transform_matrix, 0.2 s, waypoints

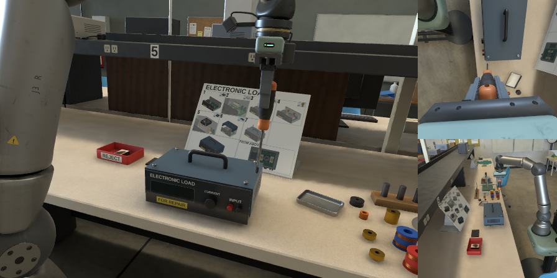R 378 -305 299, 1 0 -100, 100 3 1, 31. Base. Camera -194 -362 388, 91 28 -30, 31 -95 6
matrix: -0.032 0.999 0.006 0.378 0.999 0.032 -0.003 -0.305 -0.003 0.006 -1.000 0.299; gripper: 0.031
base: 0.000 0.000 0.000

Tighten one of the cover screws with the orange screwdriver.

matrix: -0.400 0.916 0.007 0.382 0.916 0.400 -0.001 -0.290 -0.003 0.006 -1.000 0.300; gripper: 0.022
